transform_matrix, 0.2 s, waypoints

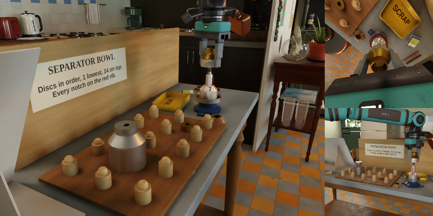R 366 -554 163, 0 -1 -100, 70 -71 0, 56. Camera 334 259 306, 21 -91 -35, -98 -22 -1
matrix: 0.711 0.703 -0.002 0.366 0.703 -0.711 -0.007 -0.554 -0.006 0.004 -1.000 0.163; gripper: 0.056

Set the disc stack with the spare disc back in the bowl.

matrix: 0.711 0.703 -0.002 0.366 0.703 -0.711 -0.006 -0.554 -0.006 0.003 -1.000 0.138; gripper: 0.051
